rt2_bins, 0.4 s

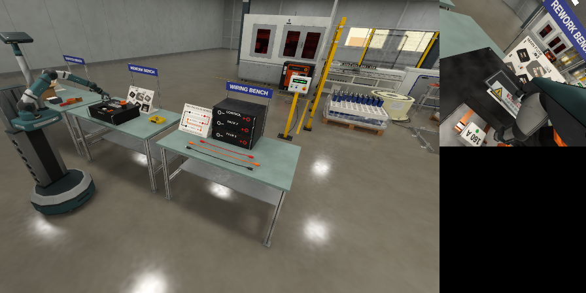R 211 671 995, 7 -1 -100, 15 99 0, 48, tips 15 3 124, 15 90 126, 6 43 67. Base. Camera 2105 -958 1804, -25 81 -53, 94 33 6

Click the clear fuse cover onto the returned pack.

0 156 185 131 129 129 123 111 128 128 128 128 129 128 128 129 130 128 128 128
